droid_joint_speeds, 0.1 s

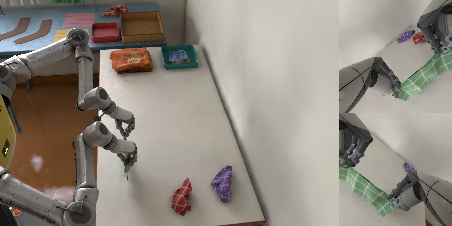R joints 63 40 -69 125 36 -93 87, 589 -40 131, -1 0 -100, 100 8 -1, 0, tips 17 40 135, 25 53 135, 7 52 136, -11 51 131. L joints 80 59 -94 130 38 -70 98, 590 126 129, -1 0 -100, -100 9 1, 0, tips 17 -42 135, 21 -56 136, 5 -52 136, -11 -52 132. Torso joints 677. Base. Camera 611 -1007 1288, 12 73 -68, 99 -14 2

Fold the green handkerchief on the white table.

[0.02, -0.14, -0.04, -0.10, -0.04, -0.02, 0.03, 1.00, 0.000, 0.000, 0.000, 0.000, 0.000, 0.000, 0.000, 0.000, 0.000, 0.000, 0.000, 0.000, -0.07, 0.11, 0.00, -0.01, -0.05, 0.09, -0.07, 1.00, 0.000, 0.000, 0.000, 0.000, 0.000, 0.000, 0.000, 0.000, 0.000, 0.000, 0.000, 0.000, 0.001, 0.000, 0.000, 0.00]
